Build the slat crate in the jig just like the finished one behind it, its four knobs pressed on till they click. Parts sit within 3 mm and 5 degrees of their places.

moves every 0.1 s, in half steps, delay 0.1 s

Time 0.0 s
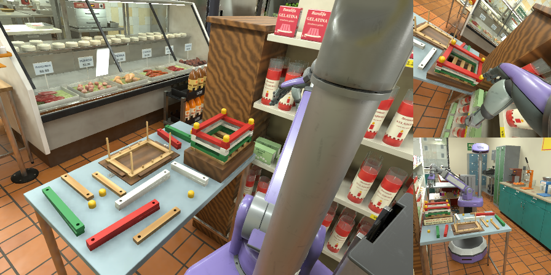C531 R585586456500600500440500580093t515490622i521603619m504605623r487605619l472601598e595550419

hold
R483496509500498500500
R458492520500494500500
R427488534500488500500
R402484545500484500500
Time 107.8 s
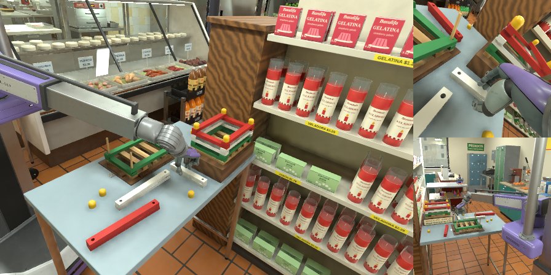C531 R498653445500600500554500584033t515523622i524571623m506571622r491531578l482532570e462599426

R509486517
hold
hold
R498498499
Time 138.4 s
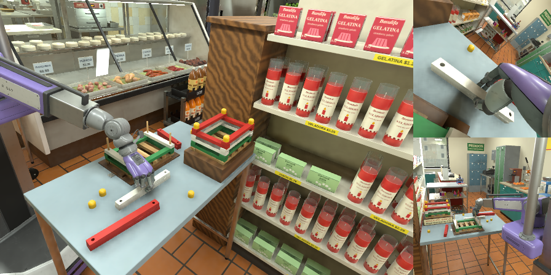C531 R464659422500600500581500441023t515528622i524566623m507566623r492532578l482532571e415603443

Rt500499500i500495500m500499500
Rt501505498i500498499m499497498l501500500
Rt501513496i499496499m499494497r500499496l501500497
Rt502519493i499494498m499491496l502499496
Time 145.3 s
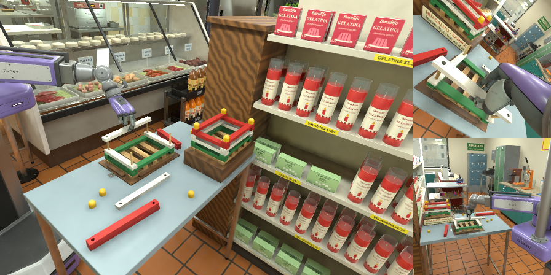C531 R434632483500600498582499442019t515529622i523564623m506563623r492529564l483531556e384581491

R500478500
R498484499
hold
hold
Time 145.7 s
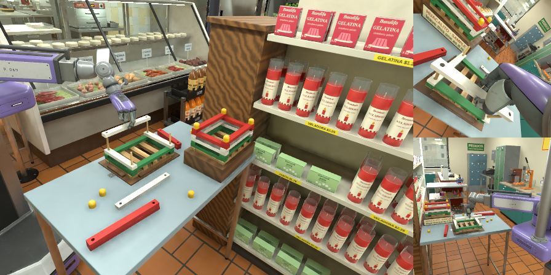C531 R434629483498600496582500443019t514529622i523563623m506564623r492529564l483531556e385578492

hold
R498500499501502498500
R497504501504506498500
R497508501504508498500
R499512502
R498512499
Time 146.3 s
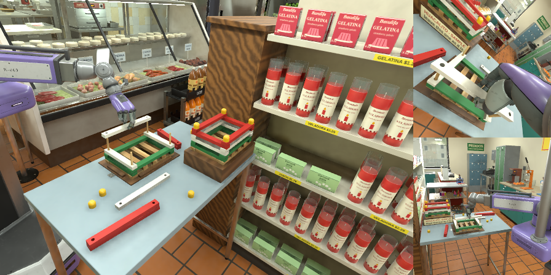C531 R434630483499600498580500441019t514529622i523563623m506564623r492529564l483531556e385579492

R498512499
R499510497
R498510499
R498508499
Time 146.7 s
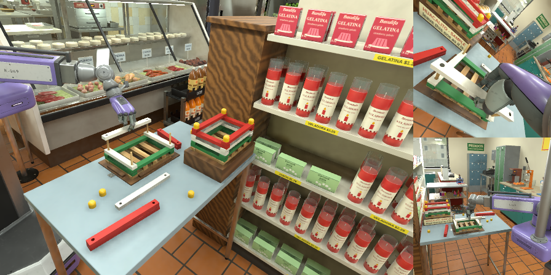C531 R434633483499600498580500440019t514529622i523563623m506564623r492529564l483531556e385581493

hold
hold
hold
R499516497
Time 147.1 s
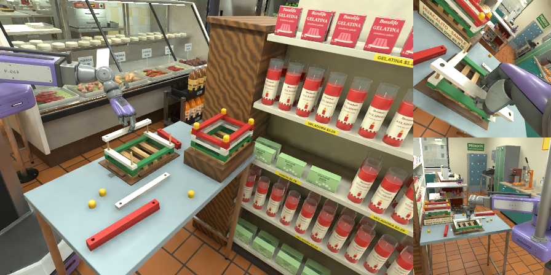C531 R434634483499600498580500440019t514529622i523563623m506564623r492529564l483531556e385582493

R499534497t502517494m500491496
R498546499
R498546499
R498540499
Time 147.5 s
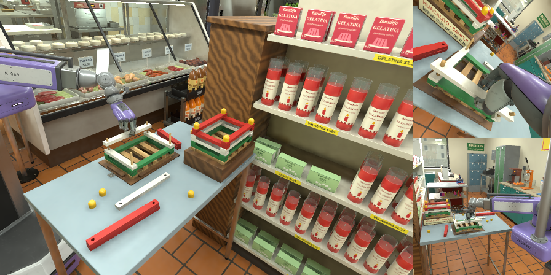C531 R434641483499600498580500440019t514529622i523563623m506564623r492529564l483531556e386587493

R498532499
R498518499
hold
hold
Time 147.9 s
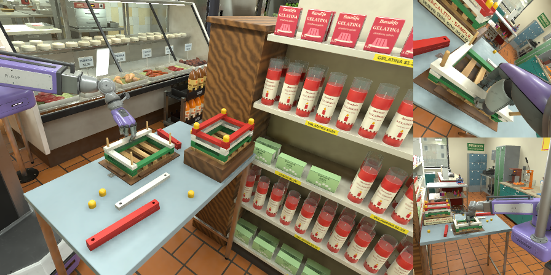C531 R434647483499600498580500440019t514529622i523563623m506564623r492529564l483531556e386592493

hold
Rt501508498i499496499m500495499
R498500499t500499500i500499500m500499500r500500501
Ri500501500m500501500r500500501
Rr500500499
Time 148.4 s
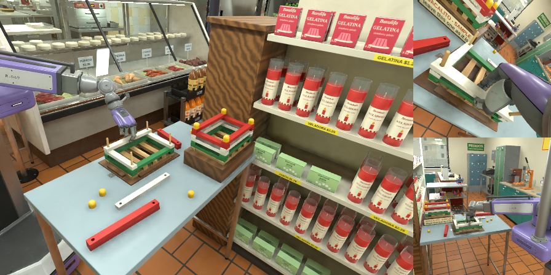C531 R434647483499600498580500440021t514528622i523564623m507564624r492529564l483531556e386592493

Rt500500499i500501500m500501500r500500499
Rt500499500i500501500m500502500r499500500l500500501
Rt500495500i500505500m500506500r500500501
R499494497t501495500i500506499m500506499r500501505l500499505
R499470495t501497500i500505500r500501506l500500509
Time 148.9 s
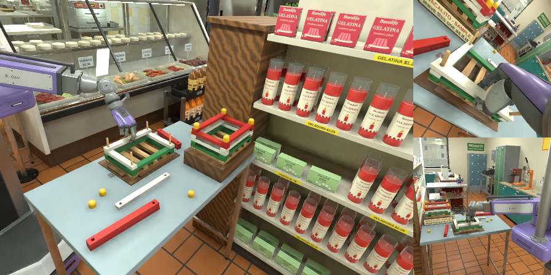C531 R434647483499600498580500440026t514526622i523566623m507568623r492529565l482531557e386592493

R504444486t501500500l500499508
R516430461i500501500r499501503l500501507
R532430433r499501503l500502504
R543440409r500501503l500502505
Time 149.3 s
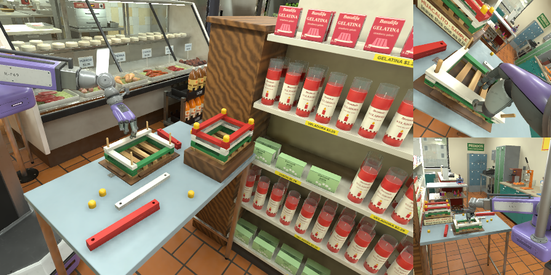C531 R435639480499600498580500440033t515523622i523571623m507572623r492530572l482530565e387586490

R547452398r500501503
R548464394501500498500r500500502
R549470392r500500502
R551474391l501500501
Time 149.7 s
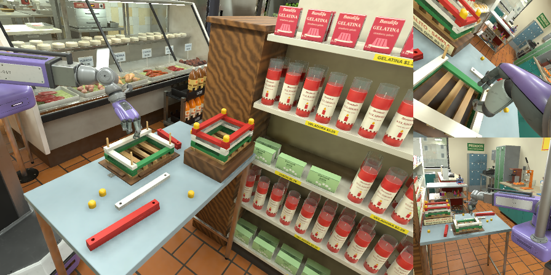C531 R444629462498600499580501440033t515523622i523571623m507572623r492531576l481532569e395578476

R551480391
R551492391
R550508390
R545536401501500498500
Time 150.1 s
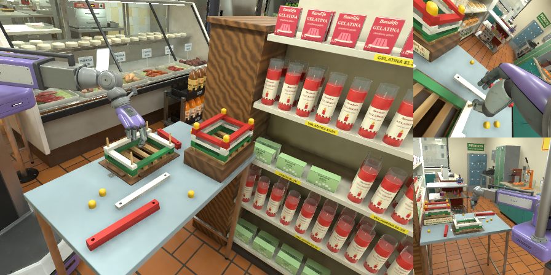C531 R454626442499600499580501440033t515524622i523571623m507572623r492531578l482532570e405575459

R538562414
R527584437
R517594459499500497500
R507588481
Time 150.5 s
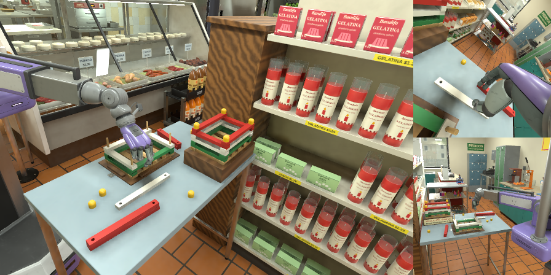C531 R462636425499600500580501440033t515524622i523571623m507572623r492531578l482532570e414584444

R501572491
R498540496
R498516499
hold
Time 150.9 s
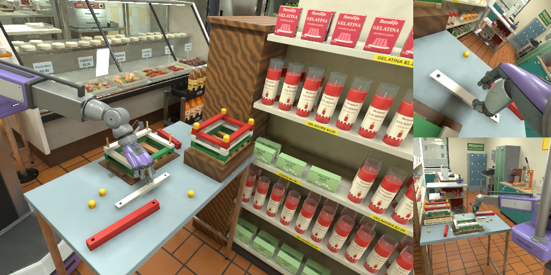C531 R464650422500600500580500440033t515524622i523571623m507572623r492531578l482532570e415596442

hold
hold
R496518500
R496538500
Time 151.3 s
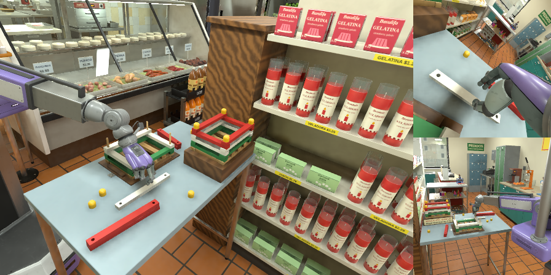C531 R464651423500600500580500440033t515524622i523571623m507572623r492531578l482532570e415596442

R496550500502502501500
R498546499
R498538499
R498530499
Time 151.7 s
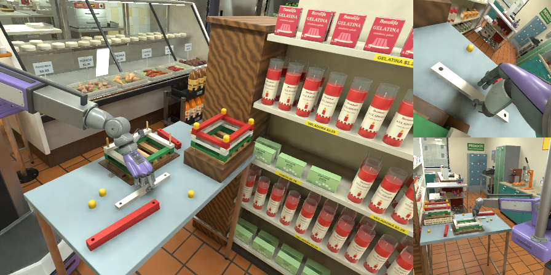C531 R463660423499600500580501439033t515524622i523571623m507572623r492531578l482532570e415603442

R498516499
hold
hold
hold
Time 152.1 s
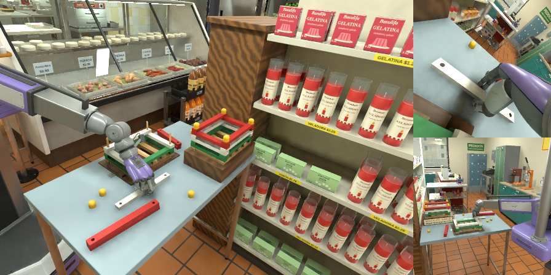C531 R463663423499600500580501439033t515524622i523571623m507572623r492531578l482532570e415607442

hold
Rt500502500i500499500m500499500
Rt500505500i500496500m500496500
Rt500505500i500496500
Rt500504500i500496500m500496500
Rt500504500i500495500m500496500
Rt500504500m500496500
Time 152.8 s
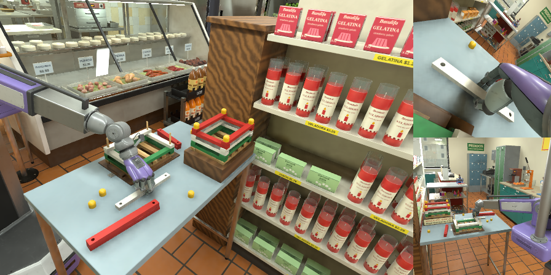C531 R463663423499600500580501439024t515528622i523567623m507568623r492531578l482532570e415607442

Rt500499500i500499500m500496500
Rt500504499i500498500m500499500
Rt501511496i499495498m499497498r500499497l501500498
Rt502518494i499491498m499494497r500499496l502499496
